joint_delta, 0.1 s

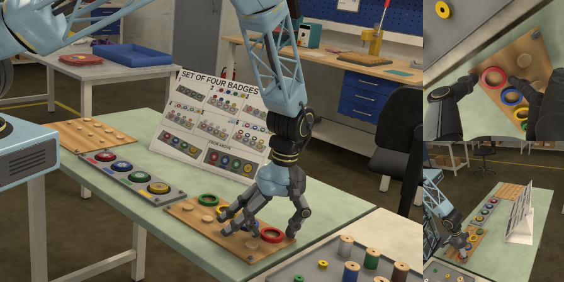R joints 66 53 29 104 -42 35 -138, 527 -455 24, 0 1 -100, -61 80 1, 64, tips 0 -45 176, 30 122 160, 0 42 178, -30 123 159. Torso joints 606. Camera -482 -787 615, 83 43 -34, 49 -87 9

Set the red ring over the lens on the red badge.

R500499500501500499501499t500502500i500504496m500499500r500503498
